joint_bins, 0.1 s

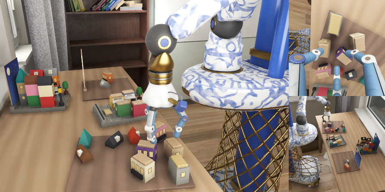R joints -80 55 -58 108 59 54 9, 412 272 100, 0 0 -100, 96 -29 0, 57, tips 0 -45 147, 28 16 147, -28 16 146. Torso joints 531. Base. Camera 617 835 447, -26 -89 -37, -96 28 -1

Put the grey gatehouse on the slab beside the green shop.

127 132 133 117 124 129 127 102 128 128 128 128 128 128 128 128 128 128 128 128 128
